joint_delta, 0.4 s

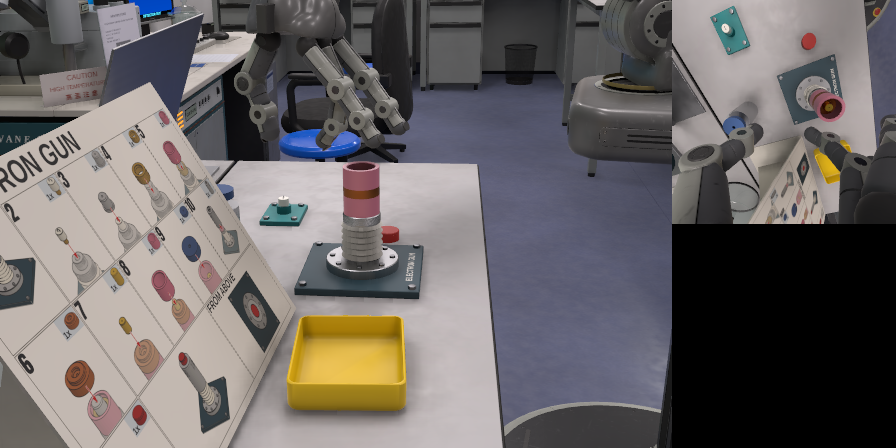R joints -22 44 49 73 -60 91 -124, 467 499 188, 1 0 -100, -98 21 -1, 55, tips 0 -40 176, 30 122 159, 0 38 178, -30 121 160. Torso joints 737. Camera 109 1430 427, 30 -89 -34, -95 -31 -2

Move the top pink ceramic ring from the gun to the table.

R518445533638545421605501t500500500i500502498m500500500r500503497
